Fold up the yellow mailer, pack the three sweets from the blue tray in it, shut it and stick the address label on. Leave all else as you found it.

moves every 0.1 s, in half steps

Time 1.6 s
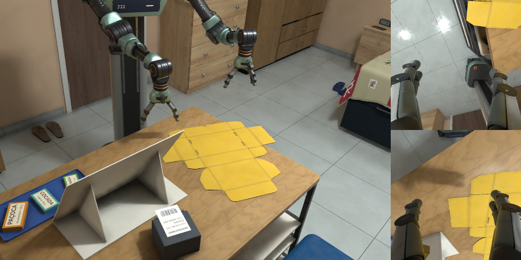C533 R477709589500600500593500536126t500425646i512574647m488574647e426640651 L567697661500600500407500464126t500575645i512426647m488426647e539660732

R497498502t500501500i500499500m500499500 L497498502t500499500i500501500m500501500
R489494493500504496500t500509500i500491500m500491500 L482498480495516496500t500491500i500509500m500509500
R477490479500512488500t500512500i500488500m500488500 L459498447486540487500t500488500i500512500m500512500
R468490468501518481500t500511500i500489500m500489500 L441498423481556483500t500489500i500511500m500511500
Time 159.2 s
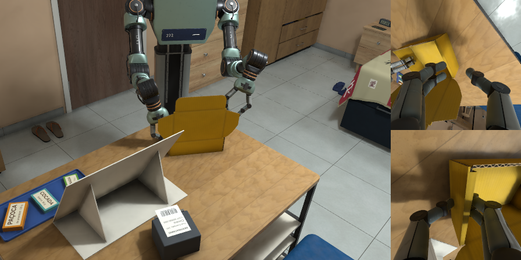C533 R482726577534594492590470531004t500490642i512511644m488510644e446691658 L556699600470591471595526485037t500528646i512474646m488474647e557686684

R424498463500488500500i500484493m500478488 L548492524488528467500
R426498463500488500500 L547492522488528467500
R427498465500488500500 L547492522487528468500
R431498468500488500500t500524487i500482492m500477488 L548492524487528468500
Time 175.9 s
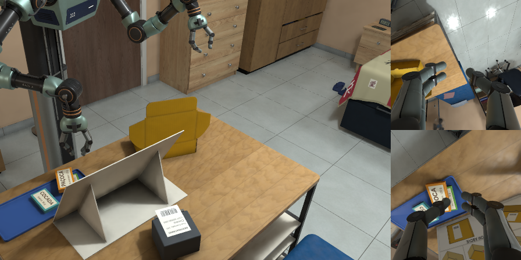C533 R409705521503600494595500532018t500482646i512517647m488517647e330631537 L520655663535591478589475538037t500528646i512474646m488474647e442653696

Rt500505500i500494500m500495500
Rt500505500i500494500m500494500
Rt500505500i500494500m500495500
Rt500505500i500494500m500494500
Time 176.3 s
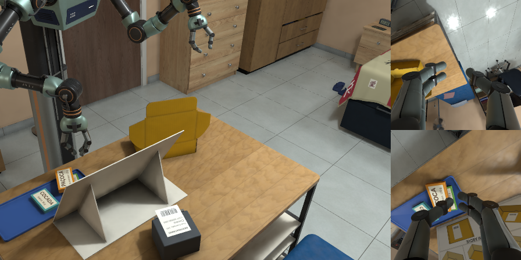C533 R409705522502600494595500532006t500488646i512510647m488511647e330631537 L521655663535591478589476538037t500528646i512474646m488474647e442653696

Rt500505500i500494500m500494500
R495500498t500492500i500509500m500508500
R490502490500498500500t500482500i500519500m500518500
R486506483500496500500t500474500i500525500m500526500
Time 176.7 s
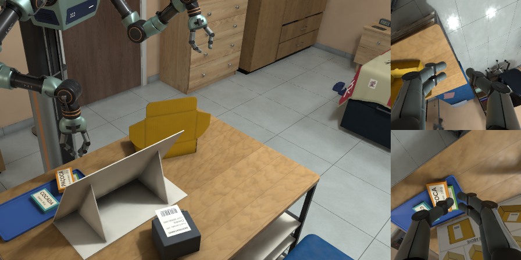C533 R408706521502600494595500532006t500488646i512510647m488511647e329630536 L520655663535591478589476538037t500528646i512474646m488474647e442653696

R483508482t500472500i500529500m500528500
R483508482500496500500t500476499i500525499m500525499
R483506482
R483506482500496500500
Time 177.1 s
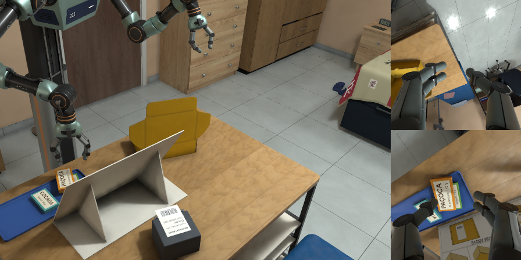C533 R404708516502600494594500535072t500455645i512543647m488544647e328626534 L520655663535591478589476538037t500528646i512474646m488474647e442653696

R484508484
R483508482500496500500m500501500
R483508482
R485506481500496500500
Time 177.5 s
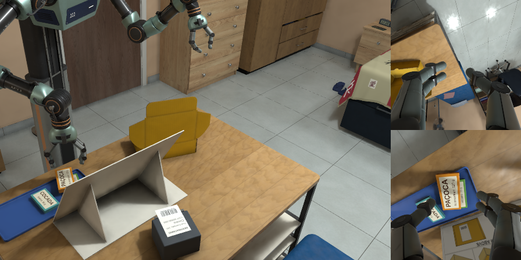C533 R401710511503600495593499538078t500452645i512546646m488547646e328623533 L520655663535591478589476538037t500528646i512474646m488474647e442653696

R483506482
R486504487500498500500
R492502493
hold
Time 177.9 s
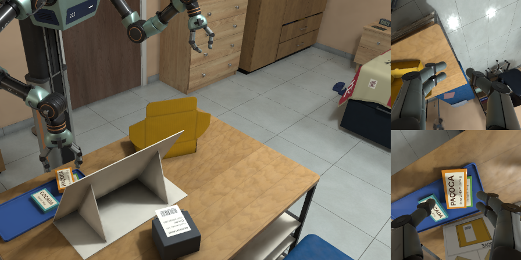C533 R399712508502600495592500539078t500452645i512546646m488547646e327621533 L520655663535591478589476538037t500528646i512474646m488474647e442653696

hold
hold
R499522503t500506500i500495500m500494500
R498546504
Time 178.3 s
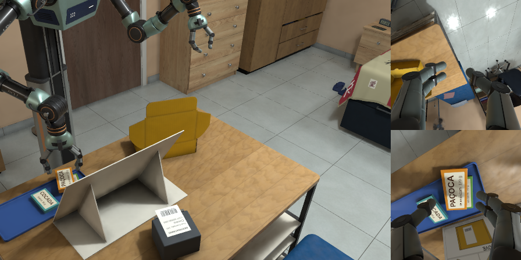C533 R399716508503600495592499539073t500454645i512545646m488544646e327625534 L520655663535591478589476538037t500528646i512474646m488474647e442653696

R498548504i500495500
R498536504t500503500
R498530504t500507500i500494500m500495500
R498526501498500501500t500500501i500499500m500500501
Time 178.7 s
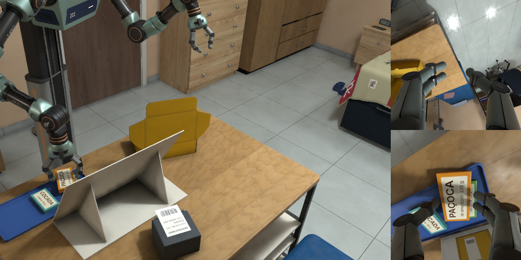C533 R399724508502600495592500539062t500460645i512539646m488540646e329636541 L520655663535591478589476538037t500528646i512474646m488474647e442653696

R499516503
Rt500497500i500502500m500502500
hold
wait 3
Rt500505500i500495500m500495500
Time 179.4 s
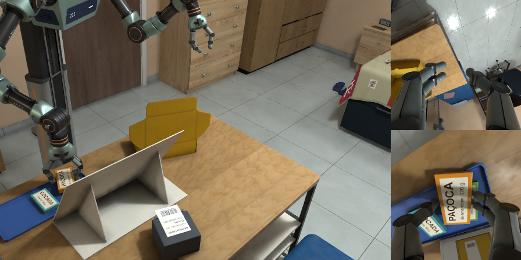C533 R399726508502600495592500539066t500458645i512541646m488541646e330639542 L520655663535591478589476538037t500528646i512474646m488474647e442653696

hold
Rt500505500i500495500m500495500
Rt500505500i500495500m500495500
Rt500500501i500495500m500495500
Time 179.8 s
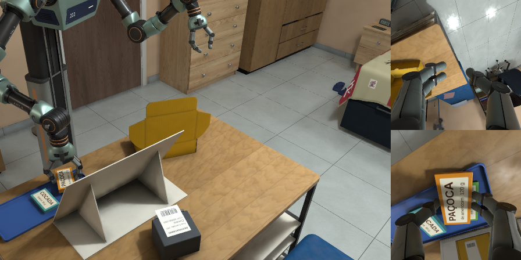C533 R399726508502600495592500539056t500463645i512535646m488536647e330639542 L520655663535591478589476538037t500528646i512474646m488474647e442653696

Rt500499500i500500501m500495500
Rt500505499i500498500m500498500
Rt500513498i500493499m500494499
Rt500520496i500487497m500489498
Rt500519496i500486497m500487497
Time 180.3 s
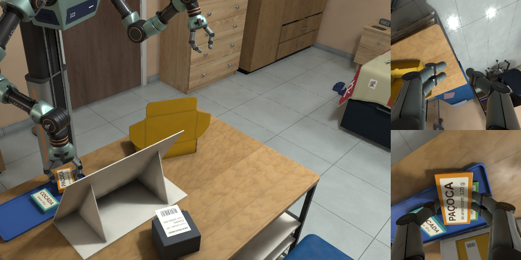C533 R399726508502600495592500539053t500465645i512534647m488535647e330639542 L520655663535591478589476538037t500528646i512474646m488474647e442653696

Rt500519495i500485497m500485497
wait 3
R498480501
R499460503
R502440508
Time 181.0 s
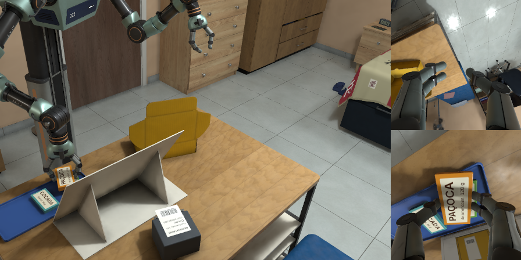C533 R399722508502600495592500539052t500465645i512534647m488534647e329635540 L520655663535591478589476538037t500528646i512474646m488474647e442653696

R510428522
R531432551
R550446580
R559462593
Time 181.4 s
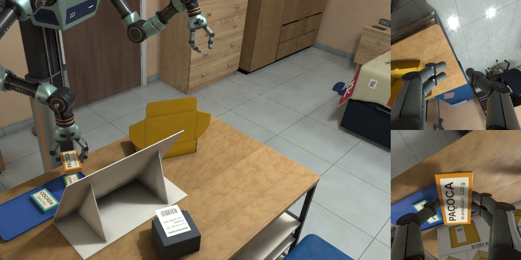C533 R404710515502600495592500539052t500465645i512534647m488534647e329630536 L520655663535591478589475538037t500528646i512474646m488474647e442653696

R565470599
R562480598499500498500
R563488600497500499500
R567492602
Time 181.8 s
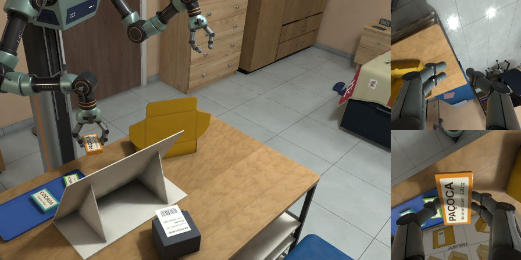C533 R420705539503600494592500539052t500465645i512534647m488534647e340655554 L520655663535591478589475538037t500528646i512474646m488474647e442653696

R568494595
R575496584
R582498571
R590500557
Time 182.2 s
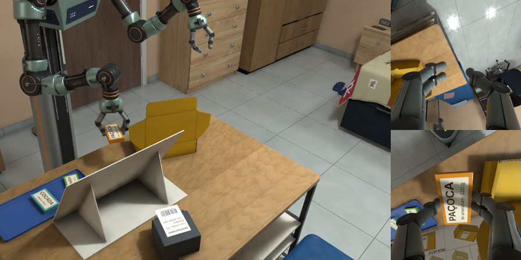C533 R437704557502600494592500539052t500465645i512534647m488534647e362669581 L521655663535591478589476538037t500528646i512474646m488474647e442653696

R591504543
R592504537
R595504538
R592504537
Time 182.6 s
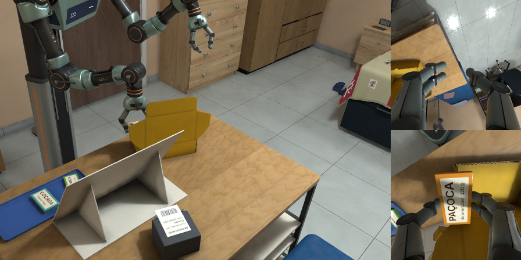C533 R457706565502600494592501539052t500465645i512534647m488534647e383667594 L521655663535591478589476538037t500528646i512474646m488474647e442653696

R594502536
R593502535
R586502534
R551500522
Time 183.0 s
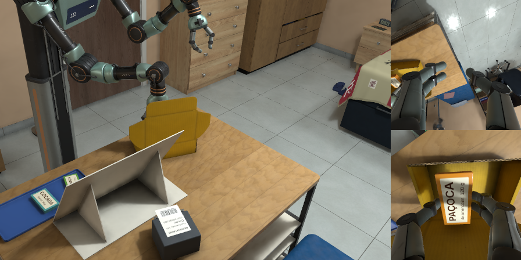C533 R478707573501600494592501539052t500465645i512534647m488534647e401658598 L521655663535591478589476538037t500528646i512474646m488474647e442653696

hold
hold
hold
hold
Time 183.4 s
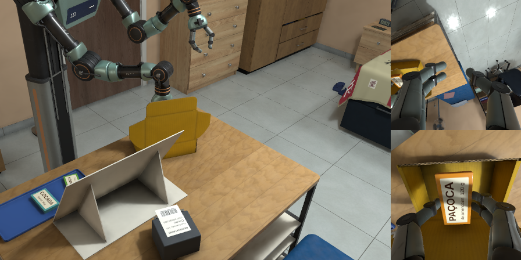C533 R480707574502600494592501539052t500465645i512534647m488534647e402657599 L521655663535591477589476538037t500528646i512474646m488474647e442653696

hold
R499500498
R498500497
hold
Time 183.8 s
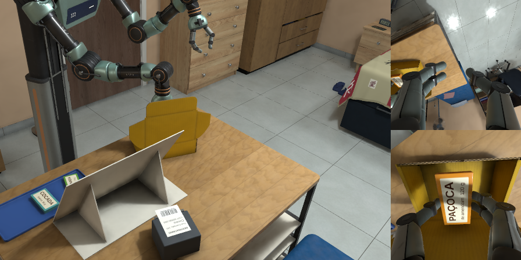C533 R480708573502600494592500539052t500465645i512534647m488534647e402657598 L521656663534591477589476538037t500528646i512474646m488474647e442653696

hold
hold
R499530494
R503560489
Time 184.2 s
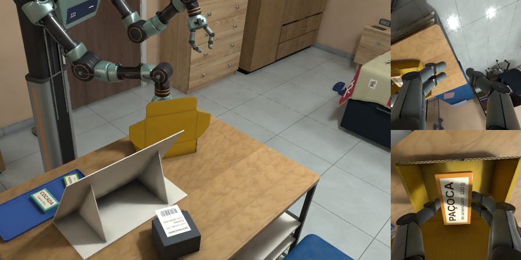C533 R480710573502600494592500539052t500465645i512534647m488534647e402657597 L520655663535591477589476538037t500528646i512474646m488474647e442653696

R503568489
R502562495
R498552497
R497540499
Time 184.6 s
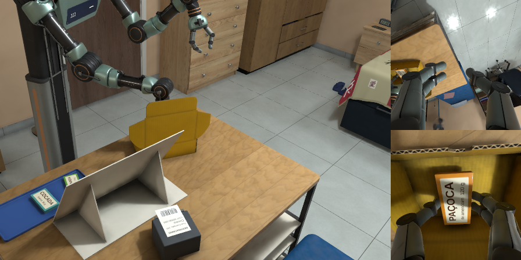C533 R481725571502600494592501539052t500465645i512534647m488534647e403656595 L521655663535591478589476538037t500528646i512474646m488474647e442653696

R497528499
R498518501499500498500
R498508501
hold
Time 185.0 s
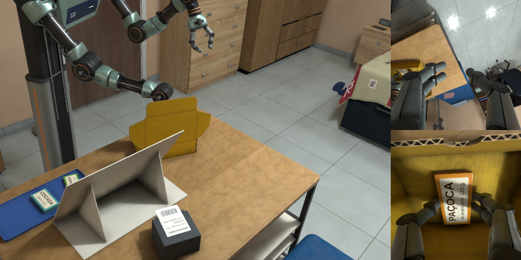C533 R481729571503600493592500539052t500465645i512534646m488534646e404656594 L520655663535591477589476538037t500528646i512474646m488474647e442653696

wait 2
Rt500510498i500493499m500493499
R497500502t500501500i500500501m500500501
R497498502t500499500i500502500m500502500
R496492500t500498500i500503500m500503500
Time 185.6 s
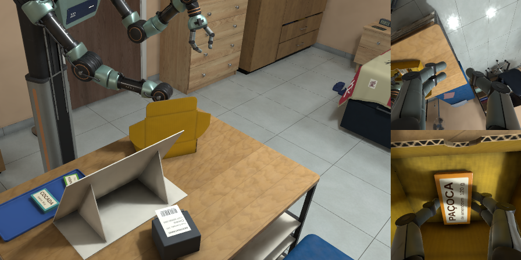C533 R481729571503600493592500539055t500463645i512535647m488535647e403656594 L521655663535591477589476538037t500528646i512474646m488474647e442653696

R496476500t500497500i500504500m500504500
R497456502t500492500i500508500m500507500
R493428504t500489500i500511500m500511500
R485410502
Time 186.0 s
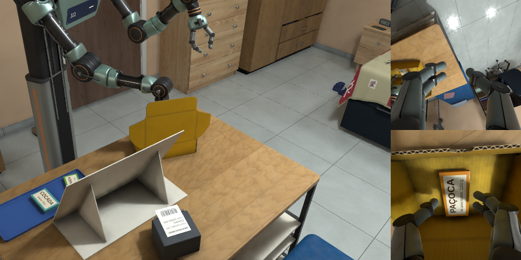C533 R481720571503600493592500539069t500456645i512543647m488542647e402657596 L521655663535591477589476538037t500528646i512474646m488474647e442653696

R458418491
R428440479
R399468463
R380488455
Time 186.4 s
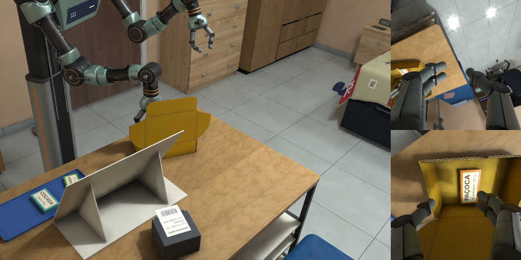C533 R467707567503600493592500539080t500451645i512548647m488548647e390664595 L521656664534591477589476538037t500528646i512474646m488474647e442653696

R371498451
R373500450
R375500442501498502500
R387500430501494502500
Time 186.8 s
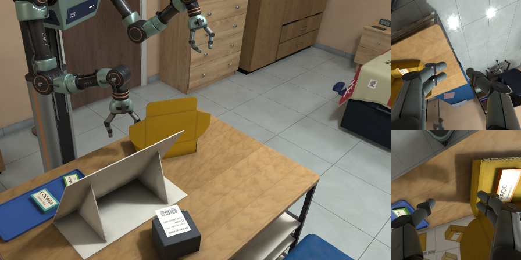C533 R443706558503600493592500540080t500451645i512548647m488548647e364669581 L520655663534591477589476538037t500528646i512474646m488474647e442653696

R404500412501490502500
R420502398501486502500
R425502388501482502500
R427500387501482502500
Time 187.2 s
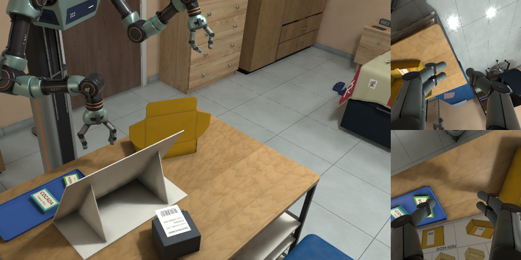C533 R423707538503600494588500548080t500451645i512548647m488548647e341654554 L520655663535591477589476538037t500528646i512474646m488474647e442653696

R427500387502482499500
R428500389502482499500
R432504396500484500500
R434510399500484500500
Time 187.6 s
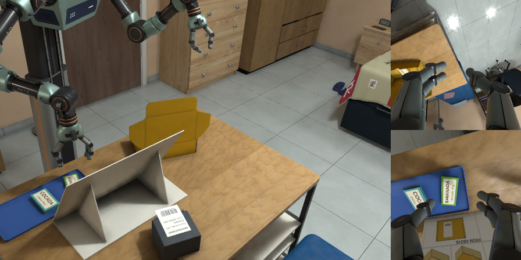C533 R406708511503600495580500560080t500451645i512548647m488548647e330628535 L520655663535591477589476538037t500528646i512474646m488474647e442653696

R440516405500484500500
R441520407500486500500
R441524412500486500500
R448522419498486501500
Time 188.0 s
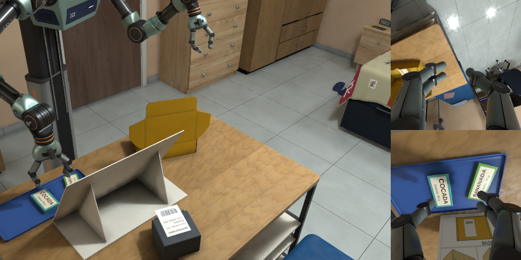C533 R393713490504600497573499569080t500451645i512548647m488548647e329621532 L521655663535591478589476538037t500528646i512474646m488474647e442653696

R464514449
hold
R498498504
hold
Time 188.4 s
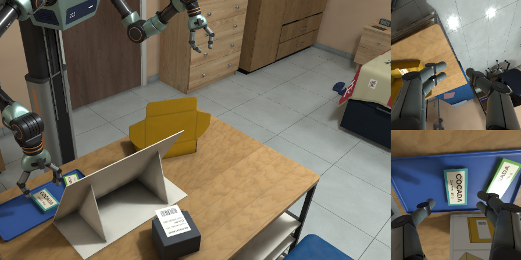C533 R389715483504600496570500571080t500451645i512548647m488548647e331624532 L520655663535591478589476538037t500528646i512474646m488474647e442653696

R498496504500498500500
hold
R497510502500500500500t500507500i500495500m500495500
R496534505
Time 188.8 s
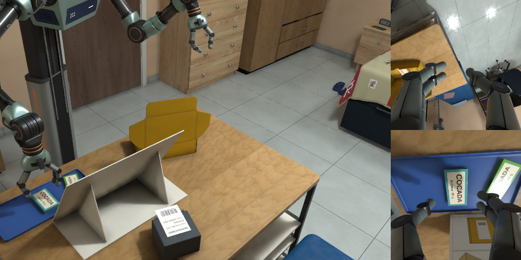C533 R388715483504600496570500572080t500451645i512548647m488548647e331625533 L520655663535591478589476538037t500528646i512474646m488474647e442653696

R497544506
R498542505t500505500i500495500m500495500
R499534503t500504500i500495500m500495500
R498532504t500504500i500495500m500495500
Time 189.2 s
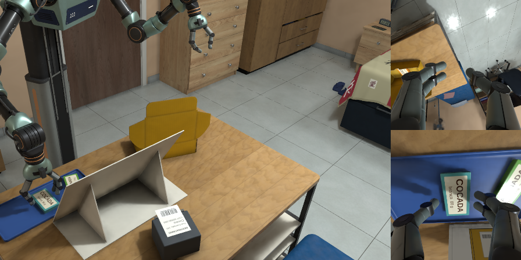C533 R388725484504600497570500572066t500459645i512542647m488542647e334635537 L520655663535591478589476538037t500528646i512474646m488474647e442653696

R498522504t500505500i500495500m500495500
Rt500505500i500495500m500495500
Rt500505500i500495500m500495500
R498498501t500505500i500495500m500495500
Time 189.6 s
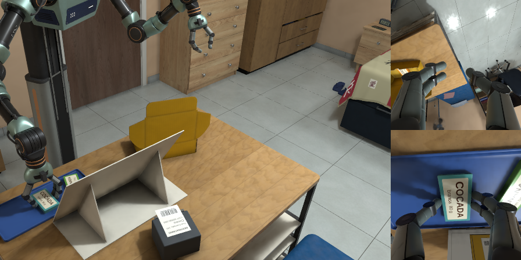C533 R388729484504600497570500572054t500465645i512536647m488536647e336637539 L520655663535591478589476538037t500528646i512474646m488474647e442653696

Rt500505500i500495500m500495500
Rt500501500i500499500m500499500
Rt500505499i500496499m500496499
Rt500510498i500492499m500492498
Rt500514497i500489498m500489498
hold
Rt500514497i500489498m500489498
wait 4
R498496504
hold
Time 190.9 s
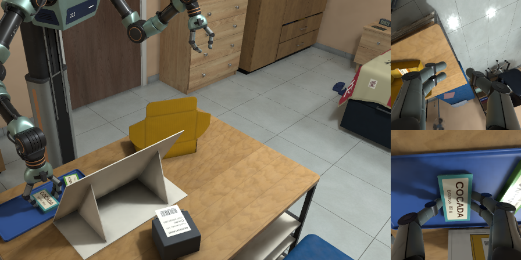C533 R388729484504600496570500571050t500467645i512534646m488534647e336637539 L520655663535591478589476538037t500528646i512474646m488474647e442653696

R499496503
hold
hold
R500480504t500515496i500488498m500487498
R500462504t500517496i500487498m500486498
